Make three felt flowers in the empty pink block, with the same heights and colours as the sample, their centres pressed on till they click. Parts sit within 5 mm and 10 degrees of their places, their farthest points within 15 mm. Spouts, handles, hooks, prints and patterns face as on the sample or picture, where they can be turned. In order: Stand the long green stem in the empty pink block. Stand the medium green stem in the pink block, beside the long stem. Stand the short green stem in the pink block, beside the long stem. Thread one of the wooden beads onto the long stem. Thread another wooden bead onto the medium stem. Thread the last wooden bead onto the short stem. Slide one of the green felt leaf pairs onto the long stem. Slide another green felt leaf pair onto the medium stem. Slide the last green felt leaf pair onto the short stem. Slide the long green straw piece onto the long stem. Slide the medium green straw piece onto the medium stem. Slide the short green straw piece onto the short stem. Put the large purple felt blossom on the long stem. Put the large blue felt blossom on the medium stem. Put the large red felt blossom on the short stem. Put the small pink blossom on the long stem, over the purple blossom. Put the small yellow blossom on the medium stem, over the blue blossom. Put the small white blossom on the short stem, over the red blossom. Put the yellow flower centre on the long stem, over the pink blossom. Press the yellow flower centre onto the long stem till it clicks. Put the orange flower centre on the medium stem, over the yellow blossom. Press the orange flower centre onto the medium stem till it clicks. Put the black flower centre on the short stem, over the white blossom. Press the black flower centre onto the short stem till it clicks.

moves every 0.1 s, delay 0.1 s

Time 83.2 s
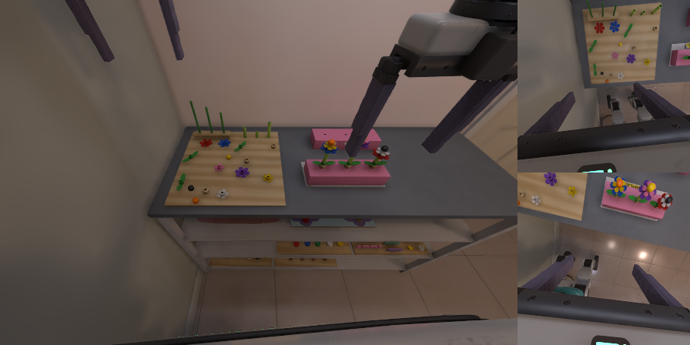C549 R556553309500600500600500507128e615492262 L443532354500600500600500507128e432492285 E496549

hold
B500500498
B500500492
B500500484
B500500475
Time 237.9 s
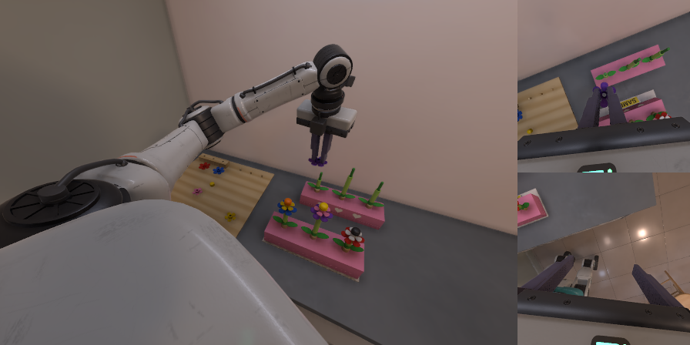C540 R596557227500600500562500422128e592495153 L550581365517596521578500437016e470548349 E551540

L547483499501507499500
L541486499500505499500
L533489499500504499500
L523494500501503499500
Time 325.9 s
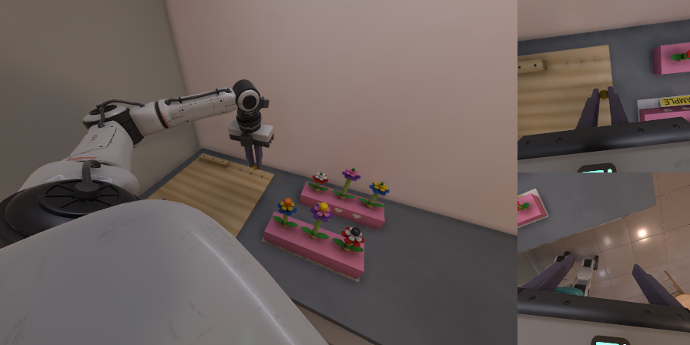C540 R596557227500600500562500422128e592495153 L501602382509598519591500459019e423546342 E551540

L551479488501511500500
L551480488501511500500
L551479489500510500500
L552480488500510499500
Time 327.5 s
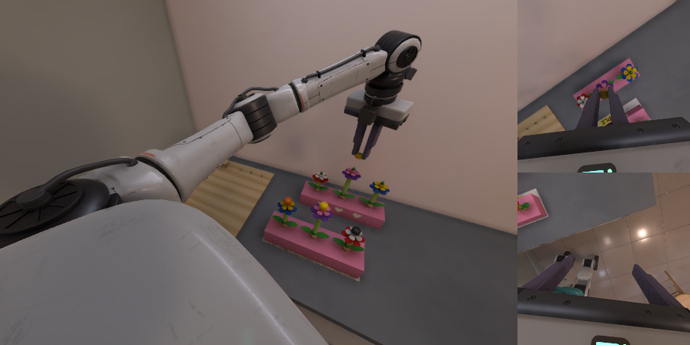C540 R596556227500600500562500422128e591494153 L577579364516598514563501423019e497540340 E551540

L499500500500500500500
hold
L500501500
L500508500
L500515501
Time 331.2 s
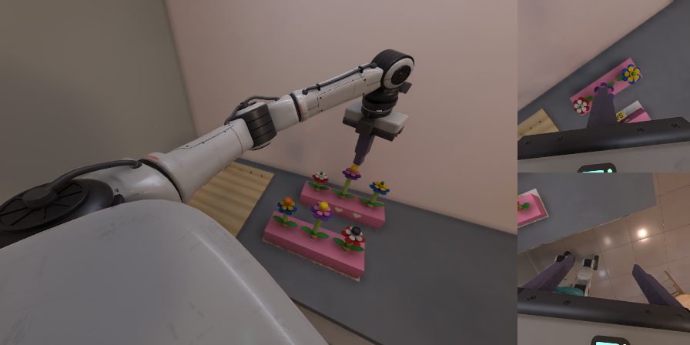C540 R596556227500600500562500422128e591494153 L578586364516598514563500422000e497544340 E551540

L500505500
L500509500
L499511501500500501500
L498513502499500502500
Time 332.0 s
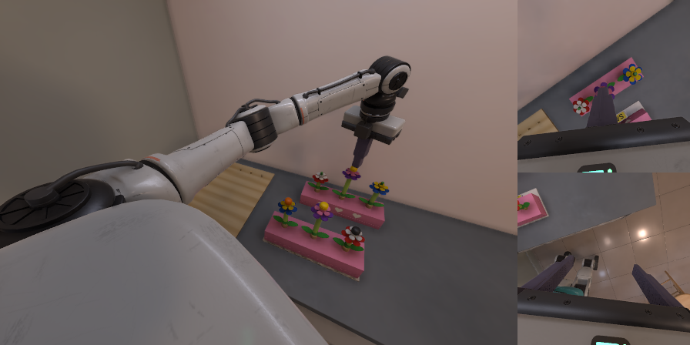C540 R596556228500600500562500422128e592495154 L579588366516598514563501423000e498545341 E551540

L497532504498500504500
L497534504
hold
hold
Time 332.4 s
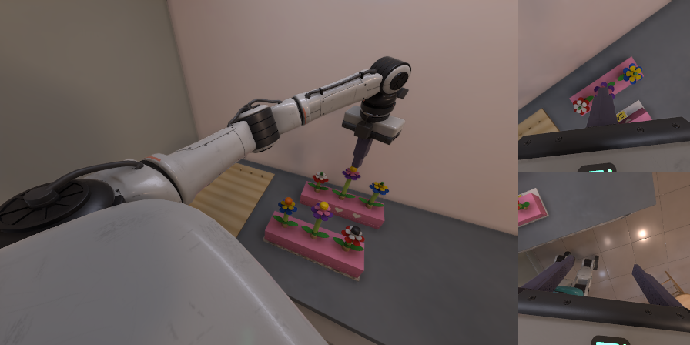C540 R596556228500600501562500422128e592495154 L579588366515598513563501422000e500545340 E551540

L497527503
L498520502e501502500
L500512501
L501504500
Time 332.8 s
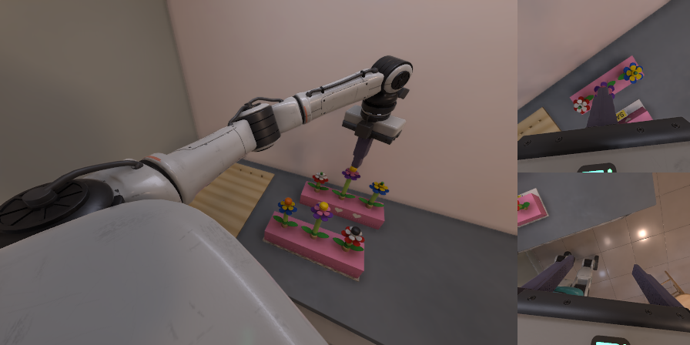C540 R596557228500600500562500422128e592495153 L578589365513598512563501423000e500544339 E551540

L501501499
L501498499
L497494497
L491490494500499500533
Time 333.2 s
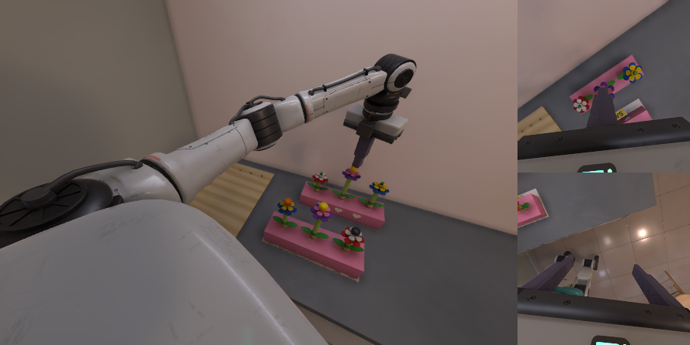C540 R596557227500600500562500422128e592495153 L578588364512599512563502423000e500543338 E551540

L479490494500497500500
L467493497500495499500
L455498501500492499500
L447502504500490500500e448502519
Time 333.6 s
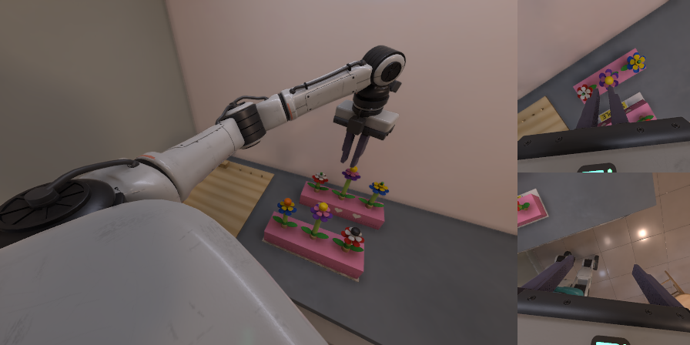C540 R596557227500600500562500422128e592495153 L567584362512598513568501426030e492545343 E551540

L445505506500489500500e446498516
L445507506500487500500
L445509507500486500500
L444509508500486500500
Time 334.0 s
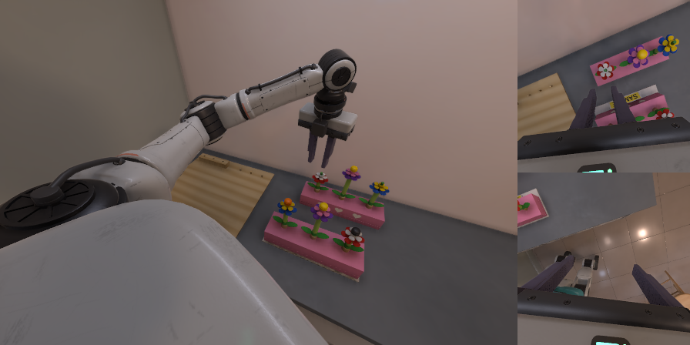C540 R596557227500600500562500422128e592495153 L543586365511598517580502440033e469546350 E551540

L444510507499485500500
L445511506500484500500
L446511505500483500500
L446511503500483500500
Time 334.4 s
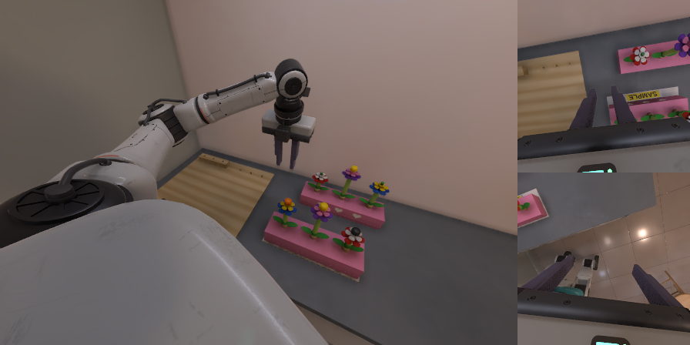C540 R596557227500600500562500422128e592495153 L519591368508598519591501460033e446548349 E551540

L445512502501482500500
L445513500501482500500
L445513498500482500500
L445513497500482500500
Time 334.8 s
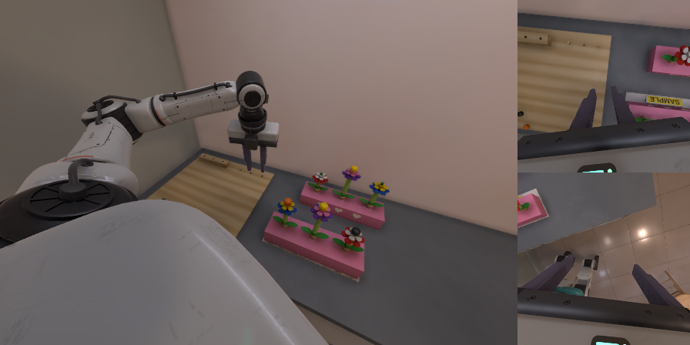C540 R596557227500600500562500422128e592495153 L496596368503597522599500485033e423544342 E551540

L446513495501482501500
L446513493501482501500
L446514492501483500500
L446514492501483500500
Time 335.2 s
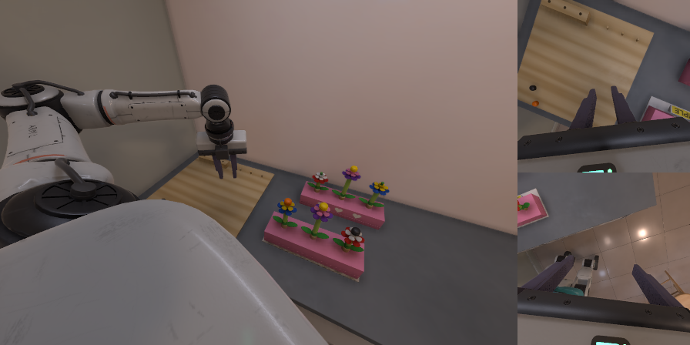C540 R596557227500600500562500422128e592495153 L472602366496597524599501513033e405533329 E551540

L446514491501483500500e476477462
L447514490501484501500e479481463
L447514489501484501500e483483464
L447515489500485500500
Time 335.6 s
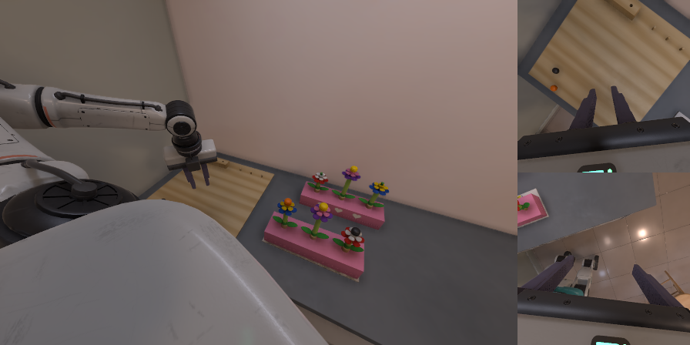C540 R596557227500600500563500422128e592495153 L448608362490597524593500537033e394522312 E551540

L448516489500486500500
L448517489501487501500
L449519490501488501500
L452519491500489501500e495496479
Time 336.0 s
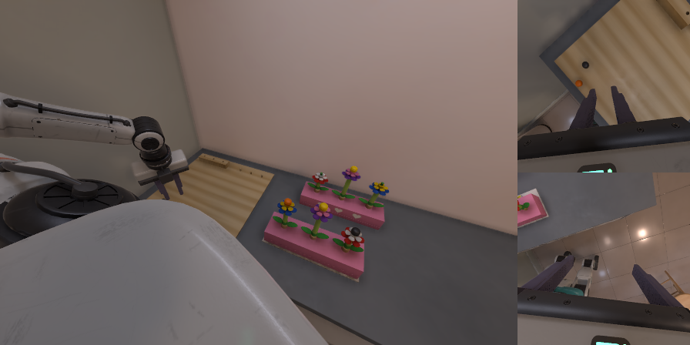C540 R596557227500600500562500422128e592495153 L425616357485596522583500555033e389515297 E551540

L459519493500492501500e496501485
L469518495500494501500
L480514498500496501500
L490510499500498500500
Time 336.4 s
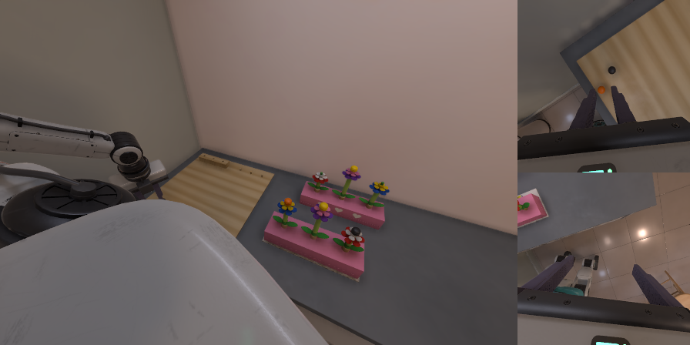C540 R596557227500600500562500422128e592495153 L409623355482596521576500565033e387514290 E551540

L496506500500499500500
hold
L500500500
hold
L500501500
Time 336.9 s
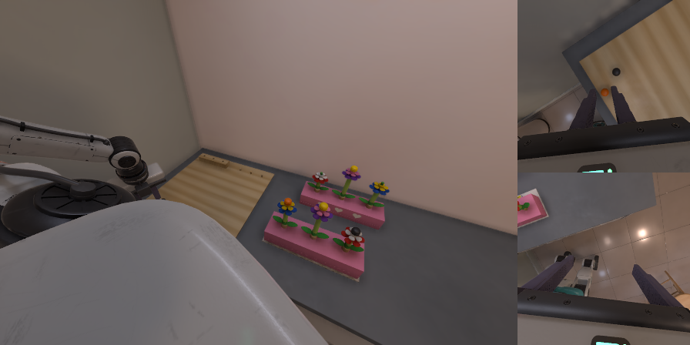C540 R596557227500600500562500422128e592495153 L408625354482596520575500566033e387515291 E551540

L500507501
L500514501501500500500
L500517501
L500517501
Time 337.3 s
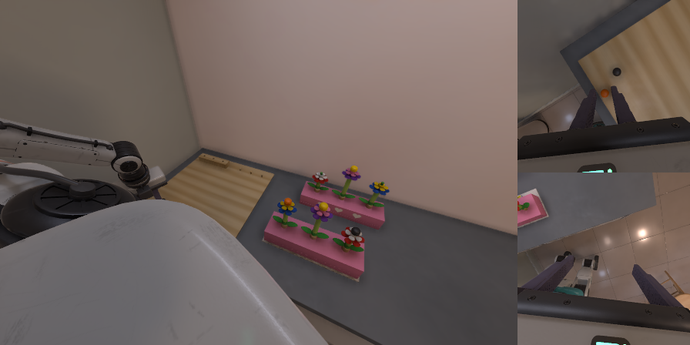C540 R596557227500600500562500422128e592495153 L407629355482596521575500566033e387516292 E551540

L500513500
L500509500
L500504500
hold
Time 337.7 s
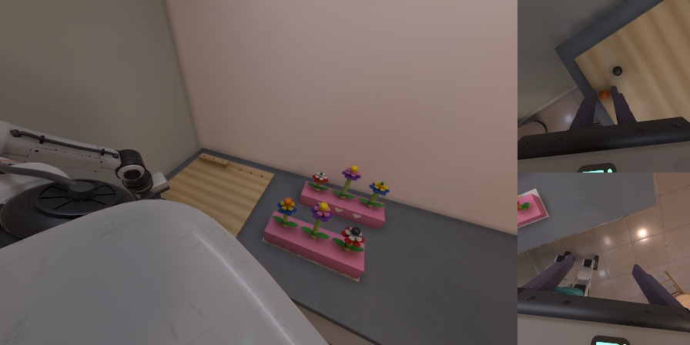C540 R596557227500600500562500422128e592495153 L407635355482596521575500566033e387519296 E551540

hold
L500500500500500500467
hold
hold
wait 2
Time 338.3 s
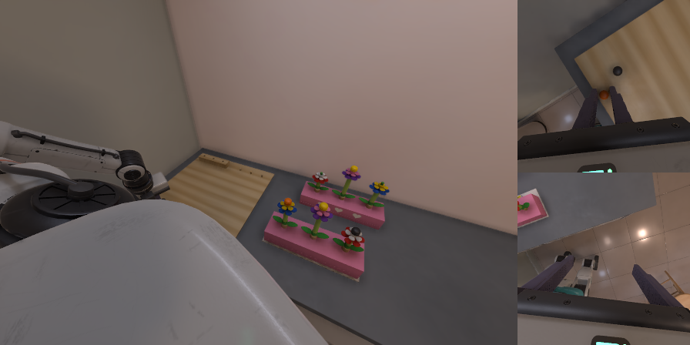C540 R596557227500600500562500422128e592495153 L407635355482596521575500566020e387519296 E551540

hold
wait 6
L500493500
L502485500500501500500
L513476500500503500500e499492490
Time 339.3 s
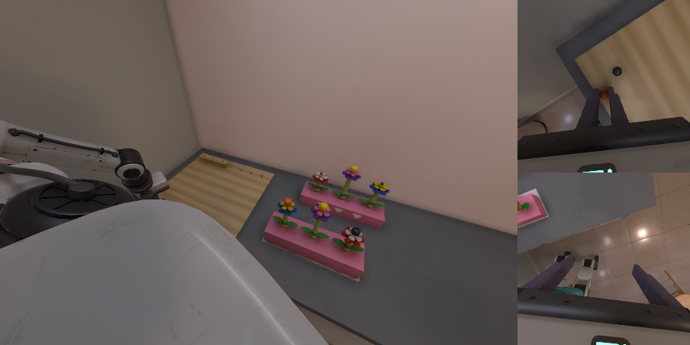C540 R596557227500600500562500422128e592495152 L408633355482596521575500566019e387518295 E551540

L526469502500505500500e500494494
L538469504500507500500e502497503
L546473506499508500500e503501513
L550476507499509500500
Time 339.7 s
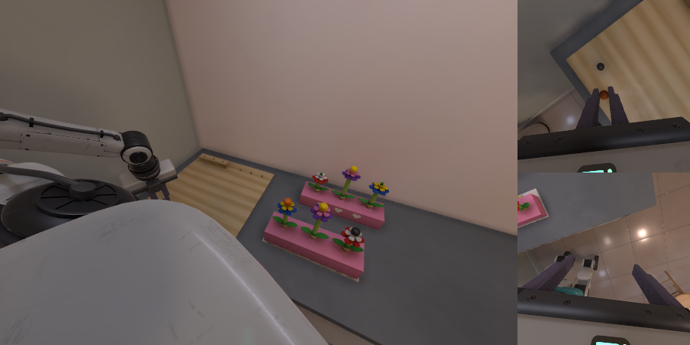C540 R596557228500600500562500422128e592495153 L420620356483596523581500559019e387516293 E551540

L551478508500510500500
L551480509500511500500
L552481509500512499500
L553482509500513499500
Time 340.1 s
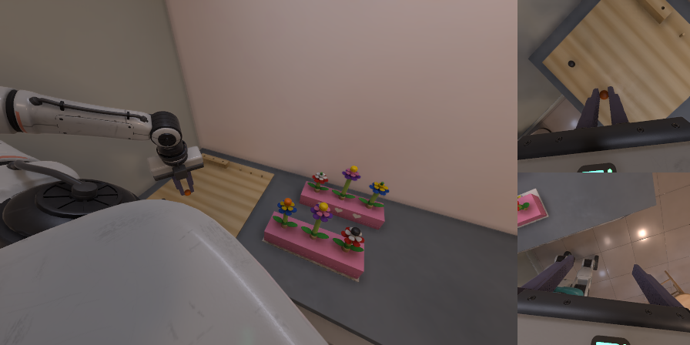C540 R596557227500600500562500422128e592495153 L442610360487596525589501546019e391519304 E551540

L553483509500513500500
L553484510500513500500e521525539
L553485509501514499500e525527537
L554485509501514499500
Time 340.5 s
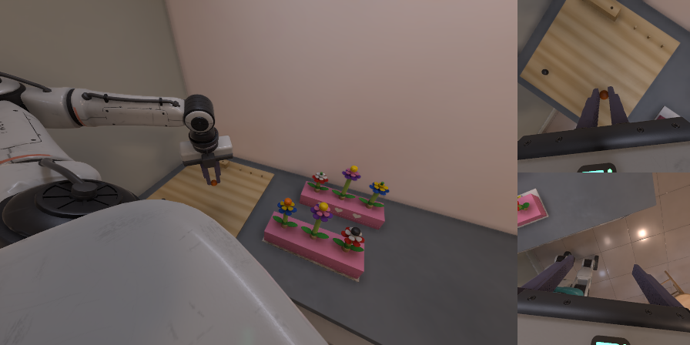C540 R596557227500600500562500422128e592494153 L466603363492596526596500527019e398527321 E551540

L554485508500514500500
L554486506500515500500
L554486505501515500500
L554486504501515500500
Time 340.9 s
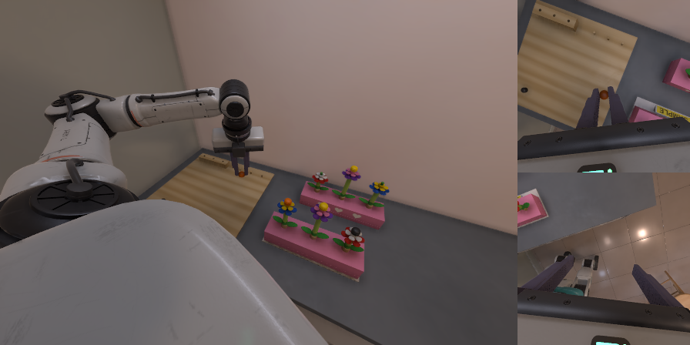C540 R596557227500600500562500422128e592495153 L489596366498596527600500505019e414539336 E551540

L555486503500515499500
L555487501500515499500e549512518
L555487500501515499500e550508514
L555488498501514500500e550505511
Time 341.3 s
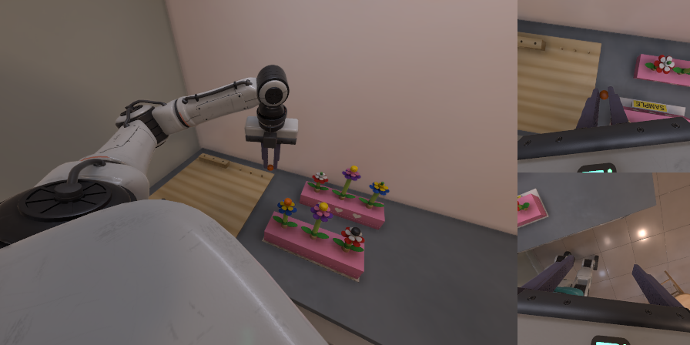C540 R596557227500600500562500422128e592495153 L513590367505596527599500483019e435548346 E551540

L555488496500514500500
L555489494501514499500
L555489492501514499500e545491501
L554490491500513499500e542485499
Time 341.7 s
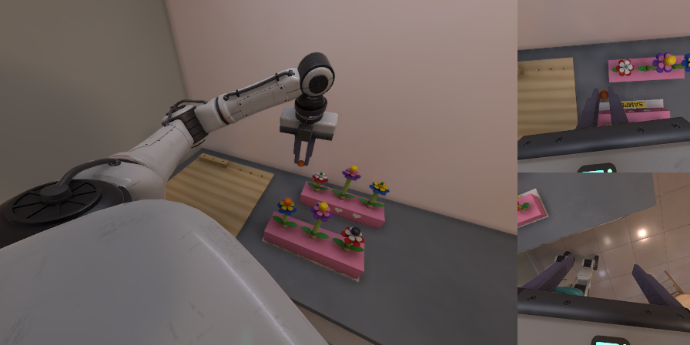C540 R596557227500600500562500422128e592495153 L537585365510596526593500462019e458549350 E551540

L555490490500513499500
L555493489500513499500
L555493488501512499500
L554495488501511499500
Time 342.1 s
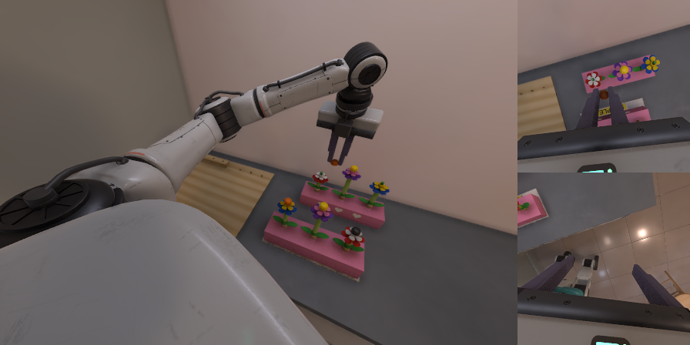C540 R596556227500600500562500422128e591494153 L561581360515596523584500445019e478544348 E551540

L554497489500510499500
L554500491500509499500
L552504492501508499500
L544509494501507499500
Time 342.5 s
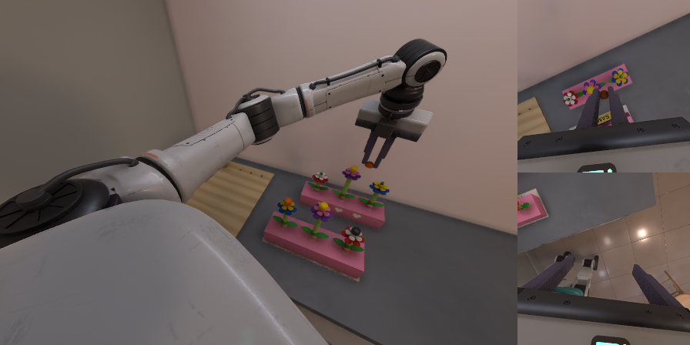C540 R596556227500600500562500422128e592494153 L584580356518596520575500433019e499540339 E551540

L534513497501505499500
L520514500
L509513501500501499500
L502508501500501499500
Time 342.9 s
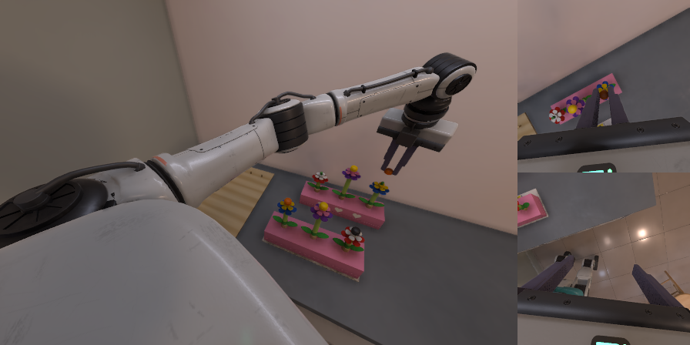C540 R596556227500600500562500422128e591494153 L597585354520596520570500429019e511539330 E551540

hold
L500500500
hold
L500501500
